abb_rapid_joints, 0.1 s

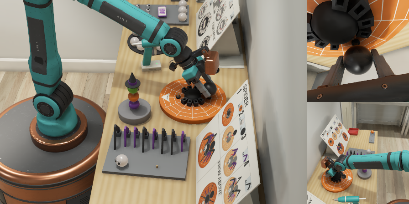R joints 10 -2 117 0 28 0, 732 -117 864, 60 -11 -80, 17 99 0, 53. Camera 798 -1572 2042, -14 75 -65, 99 16 -3
MoveAbsJ [9.9,-1.6,116.7,-0.3,27.5,0.2], vmax, fine, tool0;
g_MoveTo 53.2;

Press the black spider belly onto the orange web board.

MoveAbsJ [9.9,-1.3,117.2,-0.1,26.8,0.1], vmax, fine, tool0;
g_MoveTo 46.7;
